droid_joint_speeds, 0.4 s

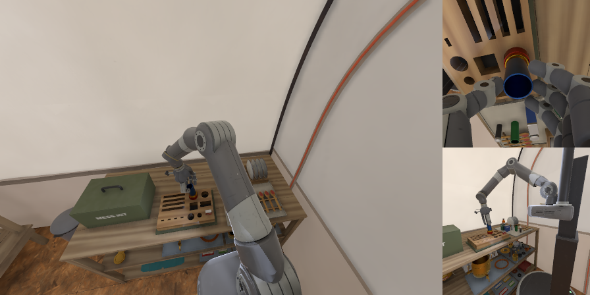R joints -8 49 20 90 -45 62 46, 613 178 171, -4 -16 -99, 93 -36 2, 39, tips 0 -30 175, 30 25 177, 0 33 179, -30 25 177. Torso joints 841. Base. Camera 22 134 960, 74 -21 -64, -27 -96 0

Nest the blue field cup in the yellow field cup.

[-0.02, 0.04, -0.02, -0.01, -0.01, -0.03, 0.04, 0.84, 0.000, 0.000, 0.000, 0.000, 0.000, 0.000, 0.000, 0.000, 0.000, 0.000, 0.000, 0.000, 0.000, 0.000, 0.000, 0.000]
